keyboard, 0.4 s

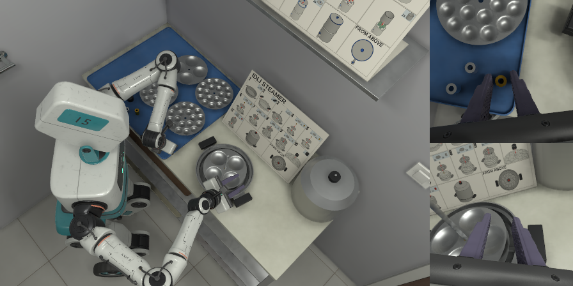R 182 1433 580, 61 54 58, 47 34 -81, 38. L -104 1524 781, 20 91 37, 87 0 -49, 32. Base. Camera 2394, 5 88 46, 100 -6 0

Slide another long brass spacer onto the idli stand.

L> x32
